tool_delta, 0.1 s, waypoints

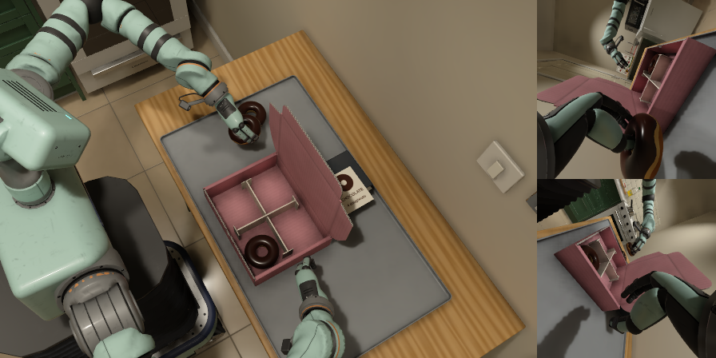R 110 1066 252, 31 89 34, -35 -23 91, 36, tips 12 15 104, 17 63 105, 3 64 105. L -32 1082 609, 52 85 -7, -45 34 83, 21, tips 13 -20 105, 18 -54 105, 3 -53 105. Base. Camera 1192, 1 91 41, 100 -1 0

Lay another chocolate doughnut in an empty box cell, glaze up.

R500499500501500501499t500500500i500500500m500500500 L523453503501503505486t501493498i500504499m500501500 B500500500
